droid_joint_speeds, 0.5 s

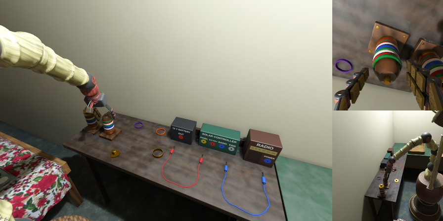R joints -46 2 30 94 -1 33 3, 466 450 139, 26 25 -93, -69 72 0, 76. Torso joints 62. Camera 197 -313 630, 60 60 -53, 70 -71 -1

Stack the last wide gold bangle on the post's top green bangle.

[0.07, -0.11, -0.08, 0.02, 0.00, 0.18, 0.01, 0.42, 0.000]
